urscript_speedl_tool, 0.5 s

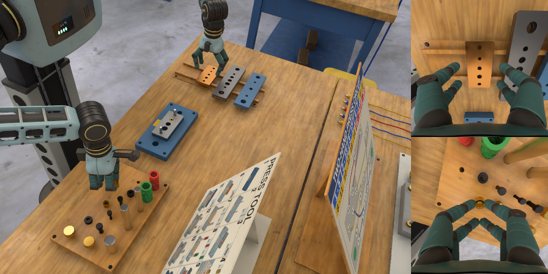R -201 735 486, 0 100 0, 0 0 -100, 12, tips 19 -13 131, 19 15 131, -19 8 128, -19 -8 128. L 68 740 1011, 0 100 0, 90 0 -43, 66, tips 19 41 131, 19 -41 132, -19 -41 131, -19 41 131. Camera 803, 5 74 67, 100 -7 0

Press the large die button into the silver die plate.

speedl(in_tool([0.100, -0.175, -0.037, -0.06, -0.17, -0.40]), a=5) # right
rq_move(255) # right
set_thumb([0.000, 0.000, 0.000]) # right
set_index([0.000, 0.000, 0.000]) # right
set_middle([0.000, 0.000, 0.000]) # right
set_ring([0.000, 0.000, 0.000]) # right
speedl(in_tool([0.000, 0.001, 0.000, 0.00, 0.00, 0.00]), a=5) # left
rq_move(102) # left
set_thumb([0.000, 0.000, 0.000]) # left
set_index([0.000, 0.000, 0.000]) # left
set_middle([0.000, 0.000, 0.000]) # left
set_ring([0.000, 0.000, 0.000]) # left
